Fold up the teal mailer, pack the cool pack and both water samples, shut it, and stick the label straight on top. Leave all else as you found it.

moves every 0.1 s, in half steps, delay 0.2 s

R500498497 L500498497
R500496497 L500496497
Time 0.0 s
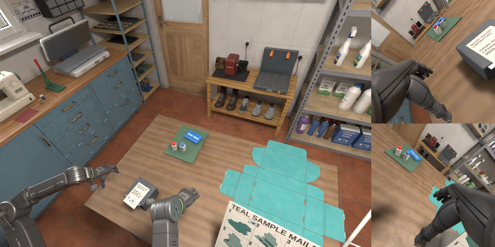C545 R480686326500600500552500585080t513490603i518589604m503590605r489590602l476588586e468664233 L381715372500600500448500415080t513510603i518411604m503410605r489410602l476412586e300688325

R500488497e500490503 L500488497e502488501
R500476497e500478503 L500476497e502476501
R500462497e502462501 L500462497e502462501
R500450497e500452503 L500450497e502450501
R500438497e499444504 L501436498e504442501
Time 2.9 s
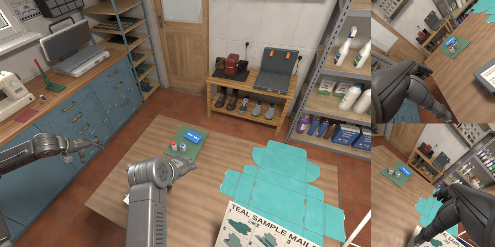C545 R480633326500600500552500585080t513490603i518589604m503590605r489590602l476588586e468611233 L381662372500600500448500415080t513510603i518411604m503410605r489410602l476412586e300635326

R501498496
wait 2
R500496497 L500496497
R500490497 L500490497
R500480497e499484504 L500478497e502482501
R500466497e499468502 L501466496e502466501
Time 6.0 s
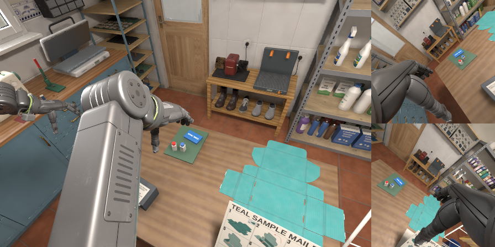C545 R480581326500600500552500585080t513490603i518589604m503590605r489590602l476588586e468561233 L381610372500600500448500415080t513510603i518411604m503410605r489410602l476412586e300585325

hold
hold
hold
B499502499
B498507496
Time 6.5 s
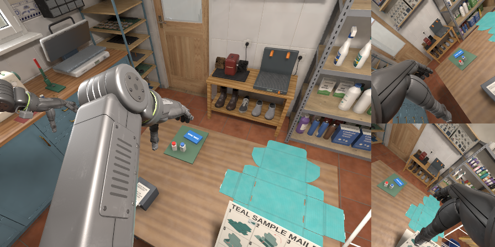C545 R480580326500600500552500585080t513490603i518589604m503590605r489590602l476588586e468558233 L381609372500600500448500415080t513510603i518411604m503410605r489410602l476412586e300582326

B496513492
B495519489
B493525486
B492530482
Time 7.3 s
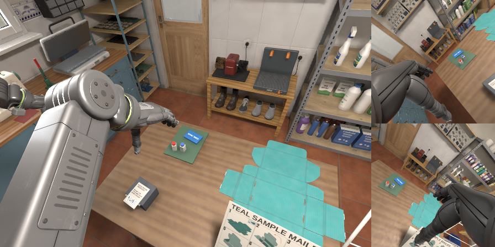C545 R470580323500600500558500581080t513490603i518589604m503590605r489590602l476588586e453558232 L375609376499600500442500418080t513510603i518411604m503410605r489410602l476412586e291582334

B486553469
B485557467
B485560466
B485562464
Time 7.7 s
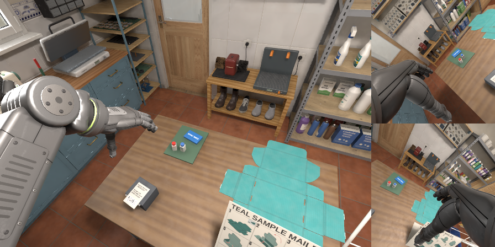C545 R457580321500600500565500576080t513490603i518589604m503590605r489590602l476588586e433558232 L367609382499600500435500424080t513510603i518411604m503410605r489410602l476412586e280582347

B484564463
B483566461
B483567461
B483567461
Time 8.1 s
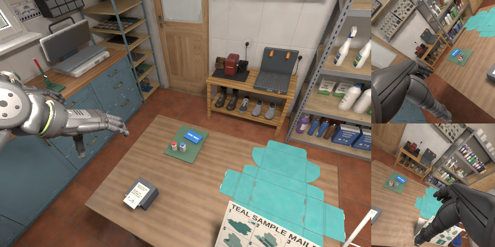C545 R440580321500600500572500569080t513490603i518589604m503590605r489590602l476588586e408558234 L357609391500600500428500431080t513510603i518411604m503410605r489410602l476412586e268582365

B483567461
B482567461
B483567461
B484565462
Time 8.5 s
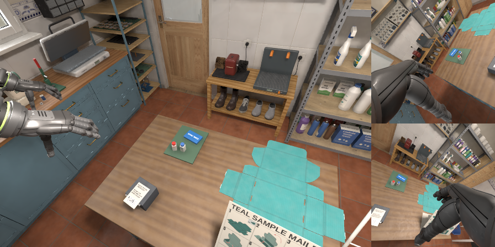C545 R422579322500600500580500560080t513490603i518589604m503590605r489590602l476588586e380558239 L348609401500600500420500440080t513510603i518411604m503410605r489410602l476412586e256582385

B484563463
B484560465
L501498496 B485557467
B486554469
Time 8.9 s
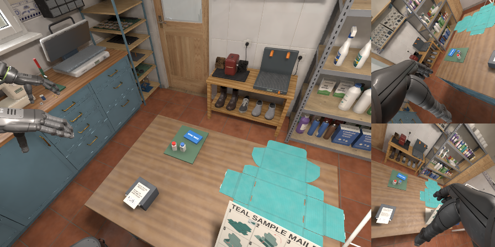C545 R405580325500600500586500551080t513490603i518589604m503590605r489590602l476588586e355558248 L340609413500600500414500449080t513510603i518411604m503410605r489410602l476412586e248582406

B487550471
B488546473
B489542475
B490537478
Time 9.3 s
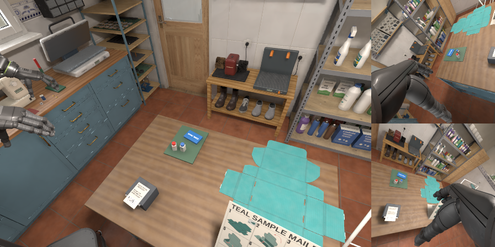C545 R391579329500600500590500543080t513490603i518589604m503590605r489590602l476588586e334558257 L335609422500600500410500457080t513510603i518411604m503410605r489410602l476412586e242582425

B491531482
B493526485
B494521488
B496515491
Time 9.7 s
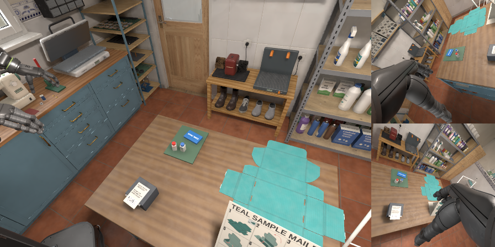C545 R383579333500600500593500538080t513490603i518589604m503590605r489590602l476588586e320558264 L332609429500600500407500462080t513510603i518411604m503410605r489410602l476412586e239581438

B497509495
hold
B500502499
B501504497
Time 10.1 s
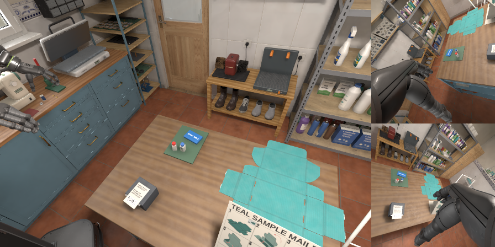C545 R380579334500600500594500535080t513490603i518589604m503590605r489590602l476588586e314558267 L331609431500600500407500464080t513510603i518411604m503410605r489410602l476412586e238581443

B502507495
B502510494
B502513493
B503517491
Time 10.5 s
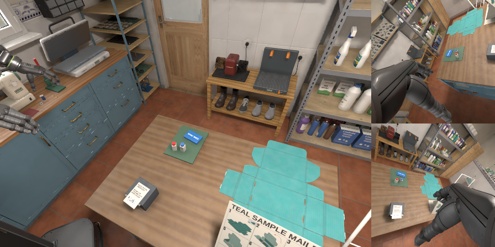C545 R380580333500600500594500534080t513490603i518589604m503590605r489590602l476588586e313558269 L332608431499600500406500465080t513510603i518411604m503410605r489410602l476412586e239582445

B504520489
B504522487
B504524486
B505528484
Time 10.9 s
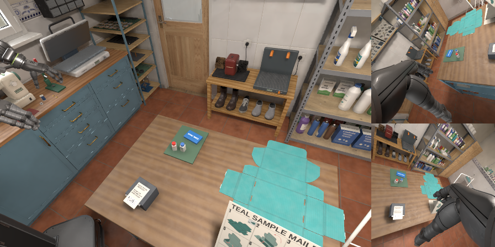C545 R378579338500600500595500532080t513490603i518589604m503590605r489590602l476588586e310558273 L333609436500600500405500468080t513510603i518411604m503410605r489410602l476412586e241582452

B506531483
B506533481
B507535480
B507538478
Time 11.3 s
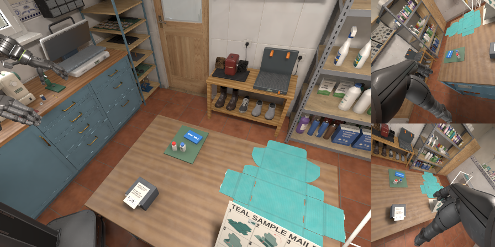C545 R377580342500600500596500527080t513490603i518589604m503590605r489590602l476588586e306558282 L336609443500600500404500473080t513510603i518411604m503410605r489410602l476412586e244582463

B508541477
B508543475
B509545474
B509548473
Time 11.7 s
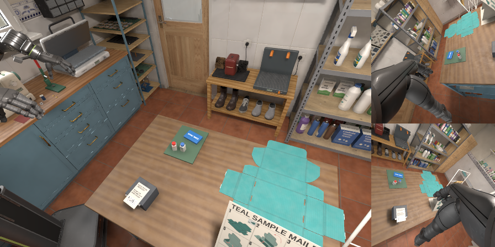C545 R375580350500600500598500521080t513490603i518589604m503590605r489590602l476588586e301558293 L341609453500600500402500479080t513510603i518411604m503410605r489410602l476412586e251582478

B510550471
B510552470
B511554469
B511556468
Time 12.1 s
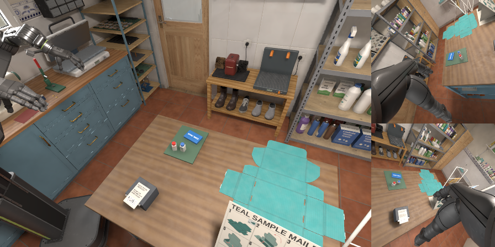C545 R374579359500600500599500513080t513490603i518589604m503590605r489590602l476588586e295558308 L349609465500600500401500487080t513510603i518411604m503410605r489410602l476412586e260582496

B511557467
B512558466
B512560465
B513562465
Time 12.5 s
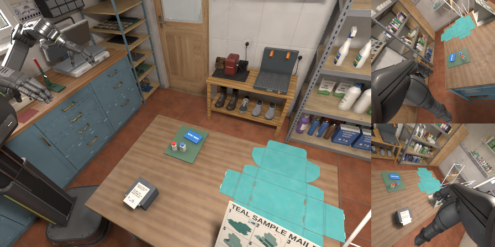C545 R373580370500600500600500503080t513490603i518589604m503590605r489590602l476588586e290558326 L358609478500600500400500496080t513510603i518411604m503410605r489410602l476412586e272582517

B513564464
B513565463
B513565462
B514566462
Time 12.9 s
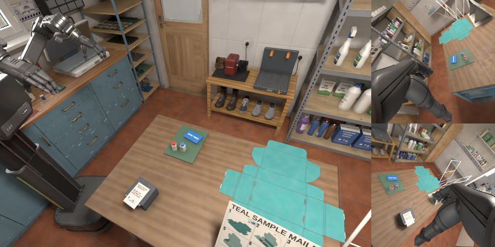C545 R374580382500600500600500493080t513490603i518589604m503590605r489590602l476588586e287558347 L370609491500600500400500507080t513510603i518411604m503410605r489410602l476412586e289582539

B514567462
B514568461
B514568461
B514569460
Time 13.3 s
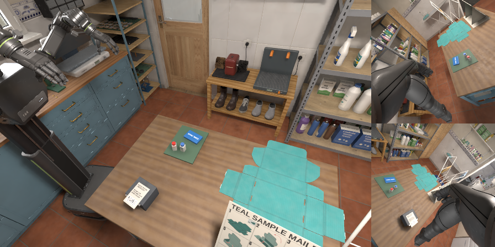C545 R376580395500600500598500482080t513490603i518589604m503590605r489590602l476588586e285558370 L384609503500600500402500518080t513510603i518411604m503410605r489410602l476412586e309582560

B514569460
B514569460
B514569460
B514570460
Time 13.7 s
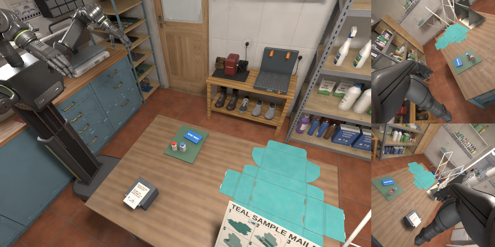C545 R379579408500600500596500471080t513490603i518589604m503590605r489590602l476588586e286558393 L400609515500600500404500529080t513510603i518411604m503410605r489410602l476412586e332582579

B515570460
B515569461
B514568461
R497500498 B513568461
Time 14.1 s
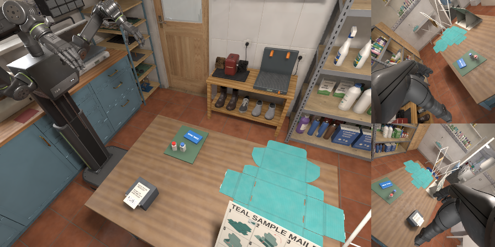C545 R384579420500600500591500460080t513490603i518589604m503590605r489590602l476588586e290558417 L417609524500600500408500540080t513510603i518411604m503410605r489410602l476412586e357582596

B514567461
B514566462
B513565463
B513564463
